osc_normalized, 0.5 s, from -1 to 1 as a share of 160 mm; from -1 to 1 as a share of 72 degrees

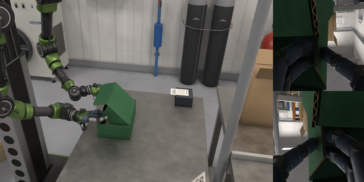R 442 -56 132, 97 26 -4, -26 95 -20, 0, tips 0 -8 144, 12 9 147, -12 4 145. L 428 170 131, 99 -15 -4, 16 97 20, 0, tips 0 10 143, 12 -7 146, -12 -3 145. Base. Camera 775 -1082 943, -14 84 -52, 98 17 1

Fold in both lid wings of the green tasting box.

[0.000, 0.000, 0.000, 0.000, 0.000, 0.000, 1.00, 0.000, 0.000, 0.000, 0.000, 0.000, 0.000, 0.000, 0.000, 0.000, -0.016, 0.022, -0.001, -0.002, 0.002, -0.006, 0.82, 0.000, 0.104, 0.025, 0.000, -0.124, 0.037, 0.000, -0.072, 0.010, 0.000, 0.000, 0.000]
